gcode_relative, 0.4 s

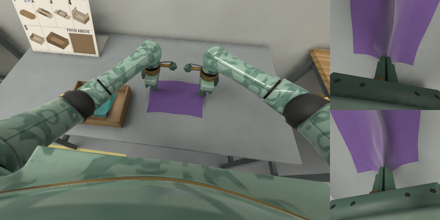R 504 -117 843, -1 -1 -100, 100 0 -1, 2. L 506 105 844, 0 -1 -100, -100 1 0, 2. Base. Head 7 63. Camera 114 8 1399, 45 5 -89, 12 -99 0

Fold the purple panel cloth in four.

T1 G91 G1 X4.8 Y0.4 Z45.6 A0.0 B0.4 C0.5 S0.3
T2 G91 G1 X1.6 Y0.2 Z46.3 A0.0 B-0.6 C0.5 S0.0
